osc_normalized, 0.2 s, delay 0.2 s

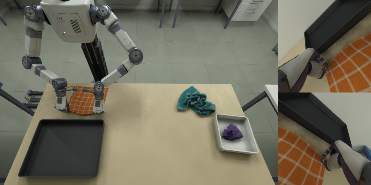R 541 -76 13, 2 1 -100, 100 -9 2, 0, tips 15 40 122, 16 56 124, 7 44 64, -10 41 57, -22 41 52. L 561 162 13, 2 0 -100, -100 9 -2, 0, tips 14 -38 122, 17 -54 123, 6 -43 65, -10 -40 58, -21 -41 53. Base. Camera 1000 444 992, -54 1 -84, 0 100 2

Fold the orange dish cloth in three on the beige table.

[-0.014, 0.006, 0.011, 0.000, 0.000, 0.000, 0.95, -0.002, -0.016, 0.004, -0.006, 0.023, 0.005, 0.000, -0.008, 0.051, -0.003, -0.010, 0.027, 0.004, -0.007, 0.027, -0.011, -0.001, 0.008, -0.003, -0.009, -0.002, 0.95, 0.002, 0.021, 0.009, -0.005, -0.030, 0.010, 0.000, -0.002, 0.030, 0.001, 0.006, 0.046, 0.003, 0.013, 0.023, 0.000, 0.000, 0.000]
